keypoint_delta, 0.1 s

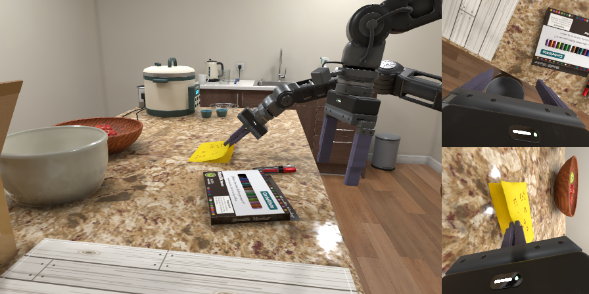R 28 344 1127, -72 68 10, -68 -73 10, 2. L 230 228 594, -10 99 -2, -12 0 99, 110. Camera 383, 0 30 95, 100 -1 0

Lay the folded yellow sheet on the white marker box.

R499500500497496501503502500 L500500500
